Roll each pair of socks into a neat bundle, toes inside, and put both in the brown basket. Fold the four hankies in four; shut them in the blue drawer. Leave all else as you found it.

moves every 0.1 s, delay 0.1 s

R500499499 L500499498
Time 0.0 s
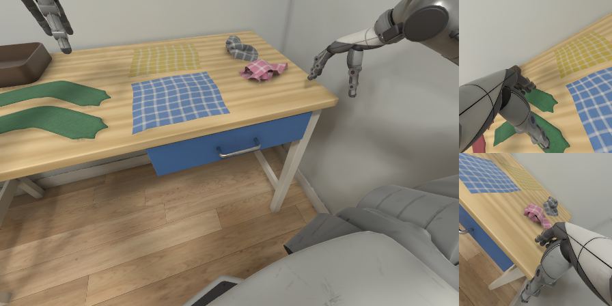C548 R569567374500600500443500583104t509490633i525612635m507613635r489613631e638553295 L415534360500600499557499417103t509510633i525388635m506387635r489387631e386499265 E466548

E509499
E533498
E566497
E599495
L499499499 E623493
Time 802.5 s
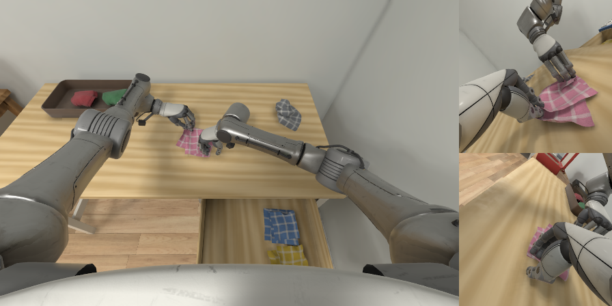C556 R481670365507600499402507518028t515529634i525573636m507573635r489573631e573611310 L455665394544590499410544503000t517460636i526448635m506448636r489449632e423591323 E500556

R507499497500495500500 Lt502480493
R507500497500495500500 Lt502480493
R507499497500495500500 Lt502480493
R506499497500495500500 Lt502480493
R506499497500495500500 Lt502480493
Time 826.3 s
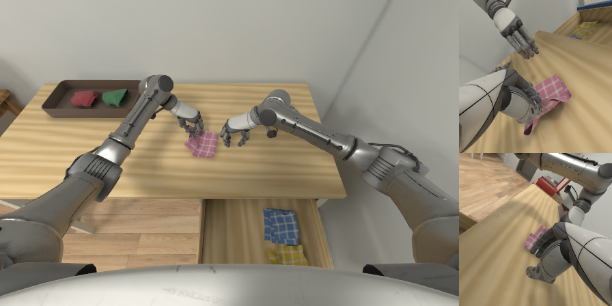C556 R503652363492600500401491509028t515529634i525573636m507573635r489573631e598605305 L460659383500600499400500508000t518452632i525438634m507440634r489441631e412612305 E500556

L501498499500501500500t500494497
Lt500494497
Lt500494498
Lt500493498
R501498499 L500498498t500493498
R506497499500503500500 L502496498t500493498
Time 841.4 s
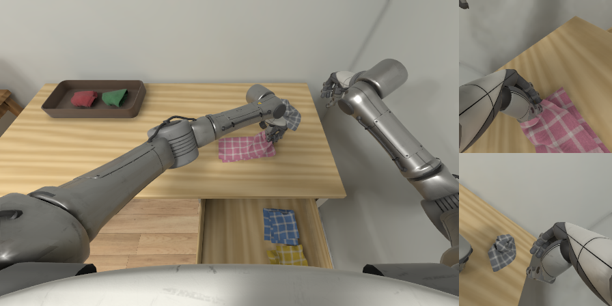C556 R587619388500598517500483598028t515529634i525573636m507573635r489573631e623605280 L542666379483599498402483486000t518452632i525438635m507440634r489443631e464595319 E500556

L500501496t500492497e501494502
L500501496500501498500t500492497e502497501
L501500495500501498500t500492497
L501500495500501499500t500492497
L500500496500501499500t500492497
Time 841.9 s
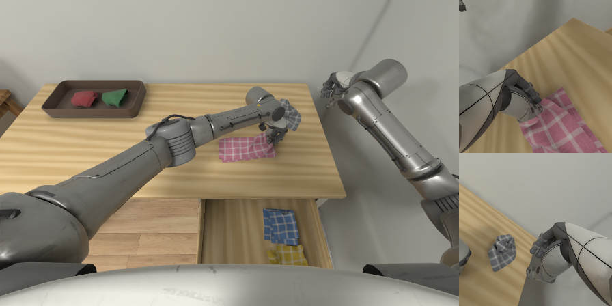C556 R587619388500598517500483598028t515529634i525573636m507573635r489573631e623605280 L543668377485599498402485488000t518452632i525438635m507440634r489443631e463594320 E500556

Lt500492497
L499499498t500492497
Lt500492497
Lt500492497
Lt500492497
Lt500495498i499505498m500501500r500498500
Lt498506500i499498499m500494501r500492501
Lt497516501i500492500m500489501r500491500
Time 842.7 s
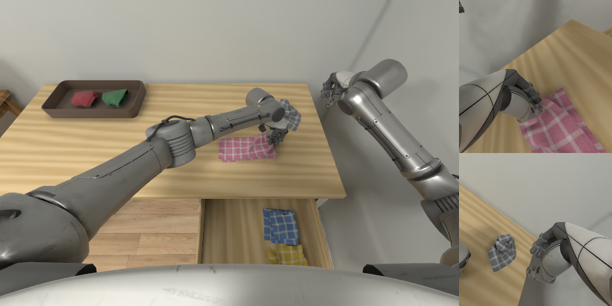C556 R587619388500598517500483598028t515529634i525573636m507573635r489573631e623605280 L544668377486599498402486489000t518453632i525438635m507440634r489441631e463595320 E500556

Lt497518502i500490501m500488501r500487500
Lt498514502r500490500
hold
hold
hold
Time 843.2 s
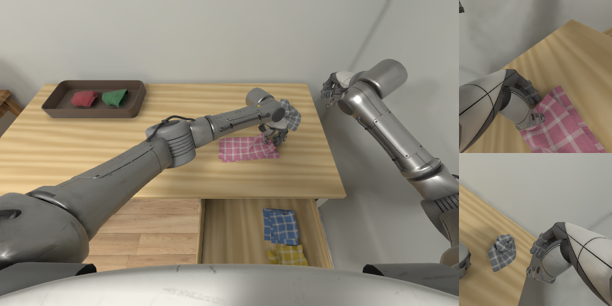C556 R587619388500598517500483598028t515529634i525573636m507573635r489573631e623605280 L544668377486599498402486489027t515472635i525428636m507428635r489427632e463595320 E500556

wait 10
L498498499
hold
hold
L499499498
L501499497501502499500
L503499495501503499500e504496502
L506500493500504498500e505493501
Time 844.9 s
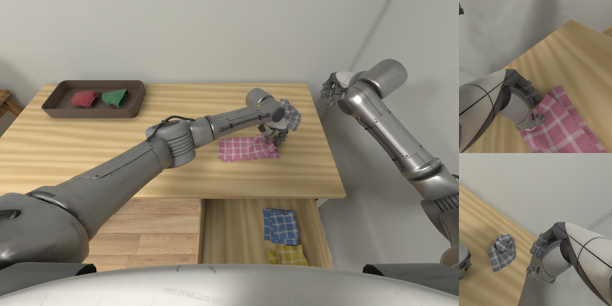C556 R587619388500598517500483598028t515529634i525573636m507573635r489573631e623605280 L545668376487599499401487491028t515472635i525428636m507428635r489427632e462594320 E500556

L507500491500504497500e506495501
L508499490500504497500e506496500
L508499490500504498500e507496500
L508498491500503498500e506496501
L508498490500502498500e505496501
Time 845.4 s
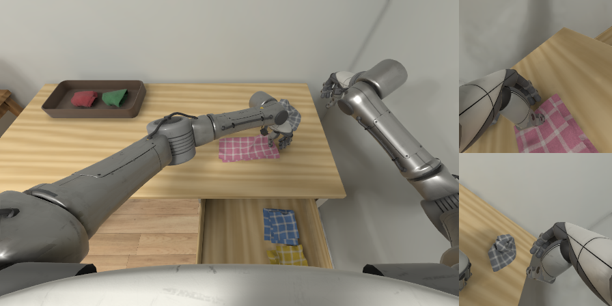C556 R587619388500598517500483598028t515529634i525573636m507573635r489573631e623605280 L550668372491600500400491498028t515472635i525428636m507428635r489427632e463592321 E500556

L508498490500501498500e505497500
L508498491500501498500e505496499
L508496492500501498500e505495500
L507494492e504494501
L506492493500500498500e501496501
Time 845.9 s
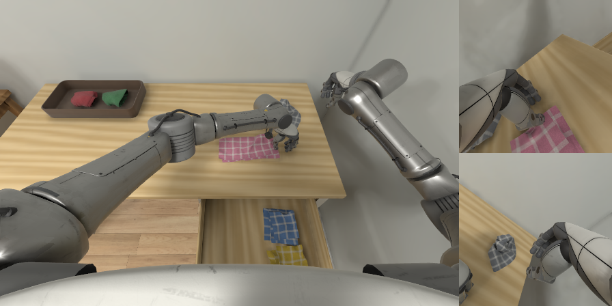C556 R587619388500598517500483598028t515529634i525573636m507573635r489573631e623605280 L555667368494600500400494500028t515472635i525428636m507428635r489427632e464590322 E500556

L503489494
L500487496500499498500
L499486497500499498500
L498486498500499498500
L497486499500499498500
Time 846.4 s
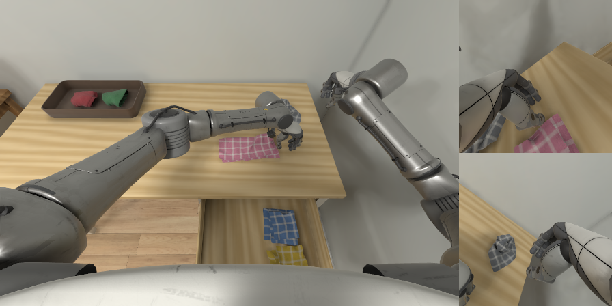C556 R587619388500598517500483598028t515529634i525573636m507573635r489573631e623605280 L556661367497600500400497499028t515472635i525428636m507428635r489427632e460589324 E500556

L496487498500499498500
L496487498500499498500
L496489498500499498500
L497492499
L498496499
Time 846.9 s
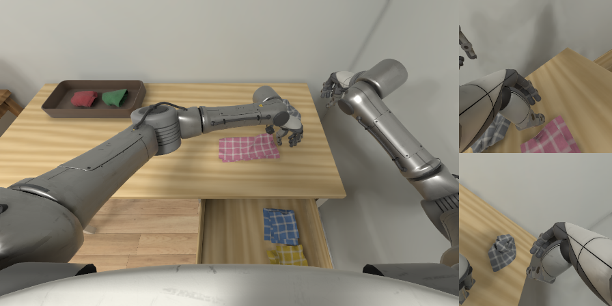C556 R587619388500598517500483598028t515529634i525573636m507573635r489573631e623605280 L555656367500600500400500497028t515472635i525428636m507428635r489427632e455588325 E500556

hold
hold
L496499501500499500500t500502500i500497500m500497500r500497500
L493500504500498500500t499505500i500493500m500494500r500494500
L490502506500497500500t499506500m500494500r500494500
L488504508500496500500m500496500
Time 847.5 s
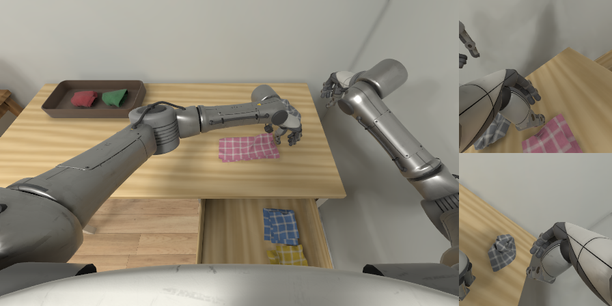C556 R587619388500598517500483598028t515529634i525573636m507573635r489573631e623605280 L553656368500600500400500495035t514475635i525423636m507424635r489423632e453588325 E500556

L488506509500496501500
L489507508500496501500
L490508507500496500500
L490510507500496500500
L492511506501497500500
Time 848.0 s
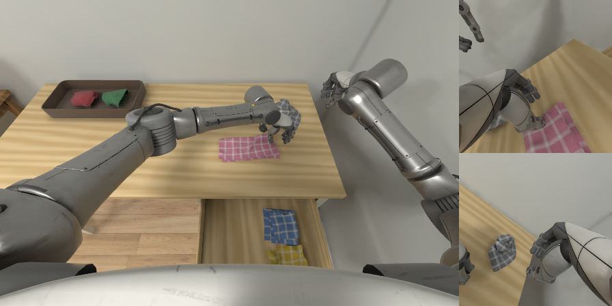C556 R587619388500598517500483598028t515529634i525573636m507573635r489573631e623605280 L548660373499600499401499487040t514478634i525421636m507421635r489420632e451590325 E500556

L494513505501498500500
L496514502
L498514500500499500500
L499512499
L499508499
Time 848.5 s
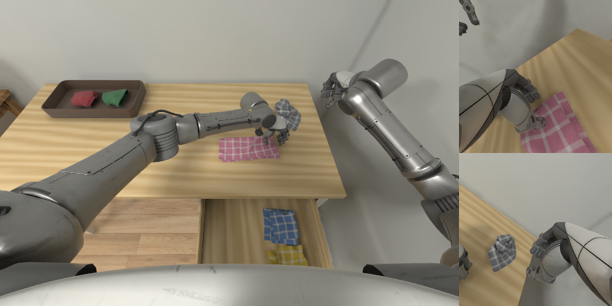C556 R587619388500598517500483598028t515529634i525573636m507573635r489573631e623605280 L546668376499600500401499484040t514478634i525421636m507421635r489420632e454594322 E500556

L498503499
hold
hold
hold
L499499498
L499500498
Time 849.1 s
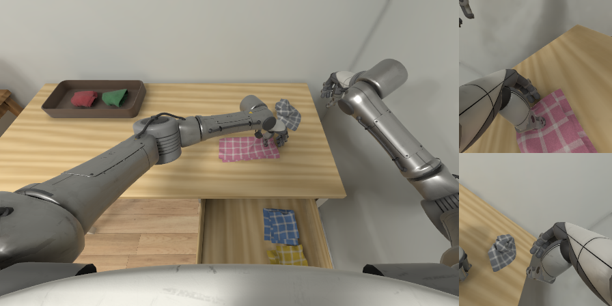C556 R587619388500598517500483598028t515529634i525573636m507573635r489573631e623605280 L546670376499600500401499484040t514478634i525421636m507421635r489420632e454594322 E500556

L499500498
L499500498
L499500499
L499500499
L499500498
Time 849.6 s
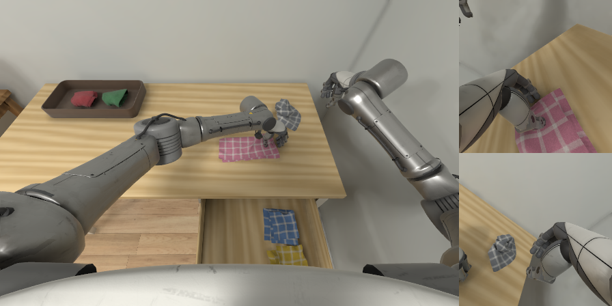C556 R587619388500598517500483598028t515529634i525573636m507573635r489573631e623605280 L546671376499600500401499484040t514478634i525421636m507421635r489420632e455594322 E500556

L499500498
L499500498
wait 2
L498500498t501494500i500504500m500503500r500504500
L497500498t501493500i500505500m500505500r500506500
L496500498t501493500i500506500
L496501498t501494500i500506500m500505500r500506500
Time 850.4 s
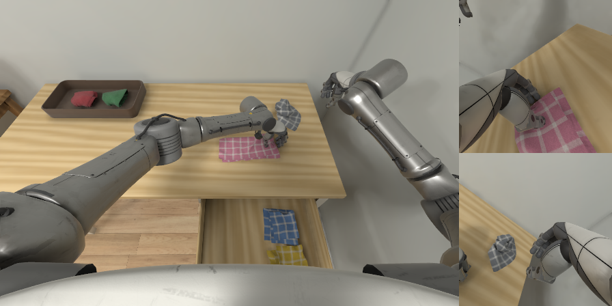C556 R587619388500598517500483598028t515529634i525573636m507573635r489573631e623605280 L545671376499600500401499484033t515474635i525425636m507425635r489425632e454595322 E500556

L496501498t501494500i500505500m500505500r500506500
L496501498t501494500i500506500m500505500r500506500
L496502498t501494500i500506500m500505500r500506500
L496502498t501494500i500506500m500505500r500506500
L496502498t501493500i500506500m500505500r500506500
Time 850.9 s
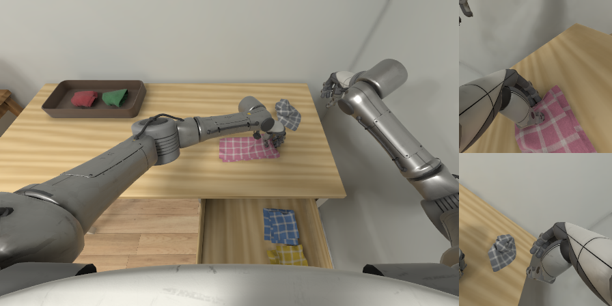C556 R587619388500598517500483598028t515529634i525573636m507573635r489573631e623605280 L544671376499600500401499484018t515468635i525433636m507432635r489434632e453595322 E500556

L496502497t501493499i500506499m500505500r500506500
Lt501493499i500506500m500505500r500506500
L497502497t501493499i500506500m500505500r500506499
L497502498i500505500m500505500r500506499
Lt501495500i500507499m500505500r500506500
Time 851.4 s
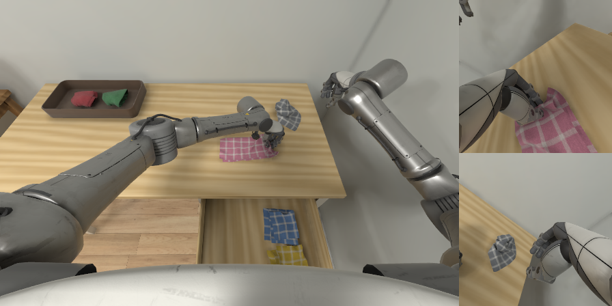C556 R587619388500598517500483598028t515529634i525573636m507573635r489573631e623605280 L543671375499600500401499484003t517460635i525441636m507440635r489443631e451595322 E500556

Lt500499500i500507499m500506500r500505500
Lm500506499
Li499502499m500507499
Lt501490497i498505498m499503498
Lt502484495i498507497m499504497
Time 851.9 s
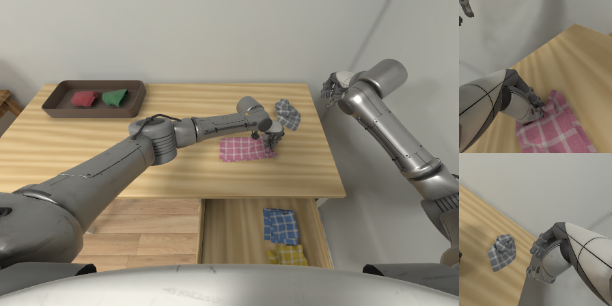C556 R587619389500598517500483598028t515529634i525573636m507573635r489573631e623605280 L543671376499600500401499484001t516463636i525446636m507445637r489448631e451595322 E500556

Lt503479494i498509497m499505497
Lt502479493
Lt502479493
Lt502480494i497510496
Lt502481494
L498499499t502481494
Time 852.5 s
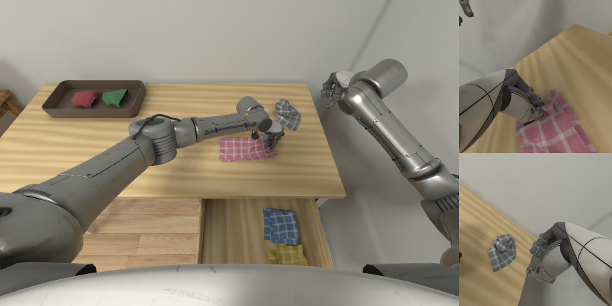C556 R587619389500598517500483598028t515529634i525573636m507573635r489573631e623605280 L543671376499600500401499484000t517460635i525445636m506443636r489448631e451595322 E500556

L496498498500500499500t502481494
L494495498501500498500t502481494
L491491498501500497500t502482494
L491488497500500497500t502482494
L490488498500500497500t502482494
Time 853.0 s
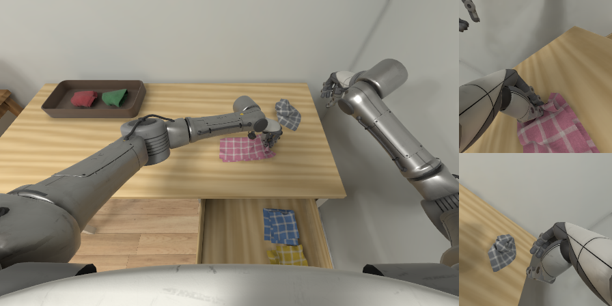C556 R587619388500598517500483598028t515529634i525573636m507573635r489573631e623605280 L540668375502600501401503484000t517460635i525444636m506443637r489448631e445596322 E500556

L490489497501501497500t502482494
L489490497501501496500t502482494
L489492498t502482494
L491494498500501498500t502482494
L495496498t502482494
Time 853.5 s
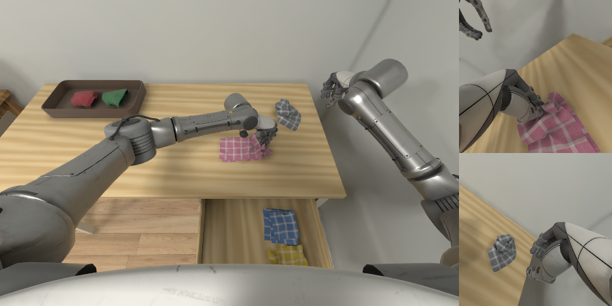C556 R587619388500598517500483598028t515529634i525573636m507573635r489573631e624605280 L535663374508600502401508486000t517460635i525444636m506443637r489448631e436596322 E500556

L498498498500500499500t502482494
Lt502482494
L499499499t502482494
Lt502482494
L497497499t502482494
L495494498500501498500t502482494
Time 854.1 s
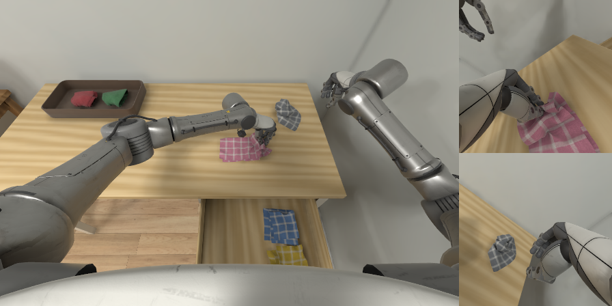C556 R587619388500598517500483598028t515529634i525573636m507573635r489573631e623605280 L535663374509600502401509486000t517460635i525444636m506443637r489448631e435596322 E500556

L492490498500501496500t502482494
L488487498500501495500t502482494
L486485498500501495500t502482494
L485486498500502494500t502482494
L483488497501502494500t502482494
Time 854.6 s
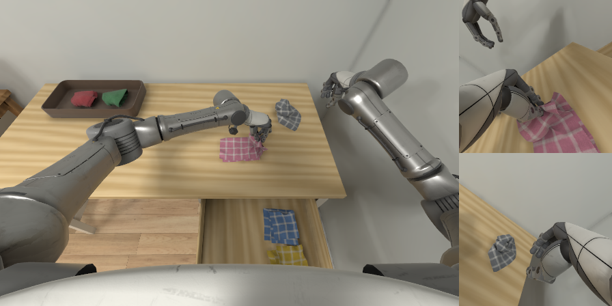C556 R587619388500598517500483598028t515529634i525573636m507573635r489573631e624605280 L529657374517598502402517488000t517460635i525444636m506443637r489448631e426596321 E500556

L481490497501502493500t502482494
L480493497500502492500t502482494
L480494497500502492500t502482494
L479496497500502492500t502482494
L479497497501502492500t502482494
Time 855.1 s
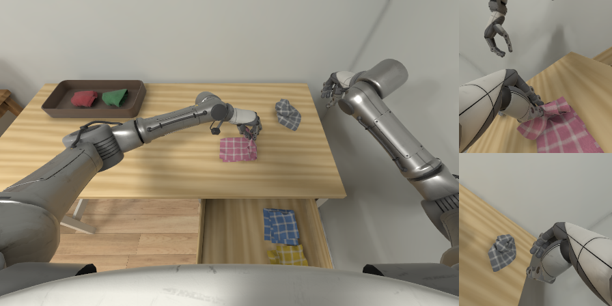C556 R587619388500598517500483598028t515529634i525573636m507573635r489573631e624605280 L520653373531595502405531492000t517460635i525444636m506443637r489448631e413598317 E500556

L480499497501502492500t502482494
L479502497500502492500t502482494
L480504497500502492500t502482494
L481507498500502492500t502482494
L481510497500502492500t502482494
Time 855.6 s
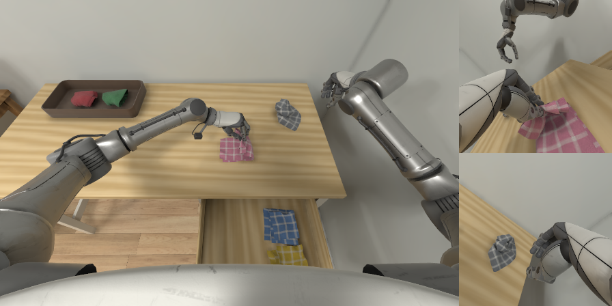C556 R587619388500598517500483598028t515529634i525573636m507573635r489573631e624605280 L510654372545589502411545495000t517460635i525444636m506443637r489448631e406604309 E500556

L482511497500501492500t502482494
L483511497500501492500t502482494
L484512497500502493500t502482494
L485513497500502494500t502482494
L486514498500502494500t502482494
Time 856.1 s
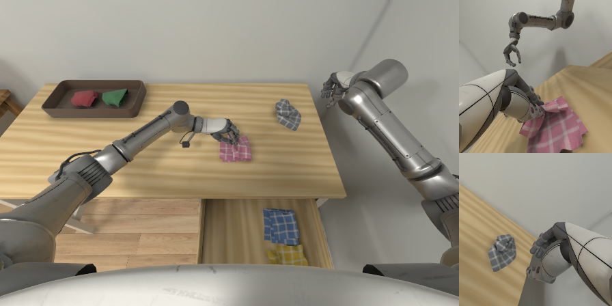C556 R587619388500598517500483598028t515529634i525573636m507573635r489573631e624605280 L501661371558582501418558498000t517460635i525444636m506443637r489448631e406612302 E500556

L488513498500502494500t502482494
L492510497500502496500t502482494
L495506498500501498500t502482494e505500502
L497502499500500499500t502482494
Lt502482494
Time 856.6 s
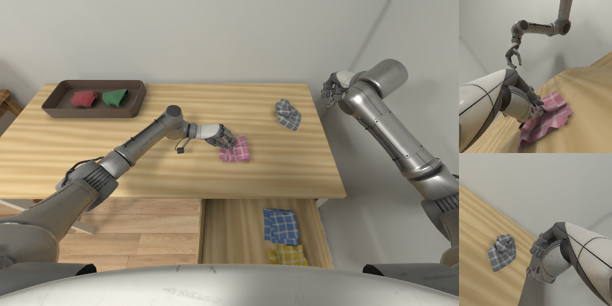C556 R587619388500598517500483598028t515529634i525573636m507573635r489573631e624605280 L498666370563578500422563500000t517460635i525444636m506443637r489448631e408615301 E500556

Lt502482494
Lt502482494
Lt502482494
Lt502482494
L500500499t502482494
L500500500t502482494
Lt502482494
Lt502482494
Lt502482494
Lt502482494
Lt502482494
Lt502482494
Lt502482494
Lt502482494
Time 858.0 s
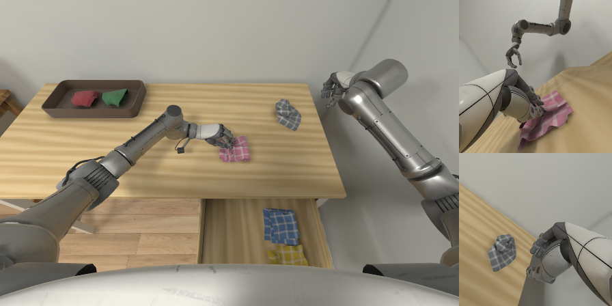C556 R587619388500598517500483598028t515529634i525573636m507573635r489573631e624605280 L498666371563578500422563500000t517460635i525444636m506443637r489448631e409615301 E500556

Lt502482494
Lt502482494
Lt502482494
Lt502482494
Lt502482494
Lt502482494
Lt502482494
Lt502482494
Lt502482494
L498499498500500501500t502482494
L495500497500500502500t502482494
Lt502482494
Lt502482494
Lt502482494
Lt502482494
